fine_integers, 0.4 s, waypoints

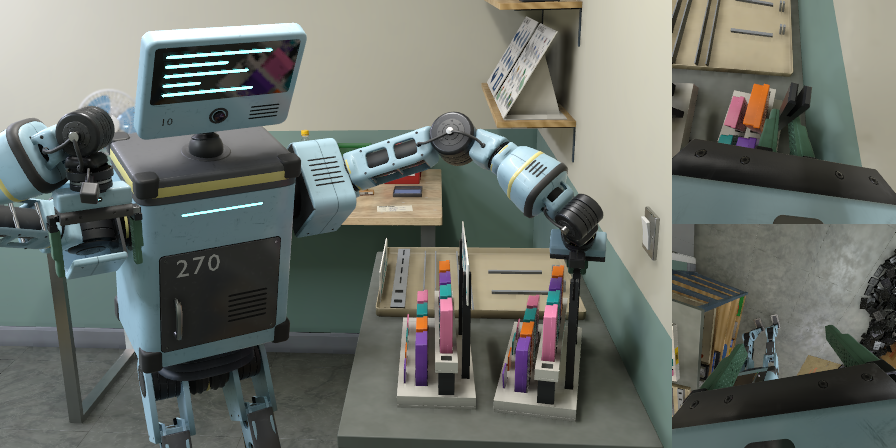R 380 -299 410, 0 -1 -100, 0 -100 1, 110. L 377 711 208, -48 47 -74, 71 71 0, 15. Base. Camera 1671 -541 833, -85 44 -28, 46 89 -3
38019,-29914,41042,31353,14,-42,11000,37742,71069,20790,-9320,-22531,-3577,1475,0,0,0

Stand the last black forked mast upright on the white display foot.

38017,-29928,41025,31423,-7,-5,11000,37732,71045,19779,-9325,-22525,-3573,0,-40,59,-8
